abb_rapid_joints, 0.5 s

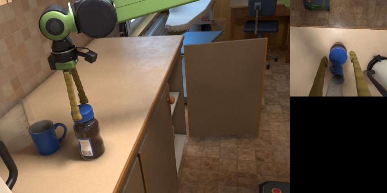R joints -28 56 95 -1 89 -166, 916 451 1097, 0 0 -100, -24 97 0, 77. Torso joints 299. Camera 494 1073 1517, 28 -82 -50, -96 -26 -12
MoveAbsJ [-27.6,56.4,94.6,-0.6,89.3,-166.4], vmax, fine, tool0;
g_MoveTo 76.9;
Set_torso [299.3];

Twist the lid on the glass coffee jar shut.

MoveAbsJ [-27.6,56.7,95.8,-0.6,89.3,-166.4], vmax, fine, tool0;
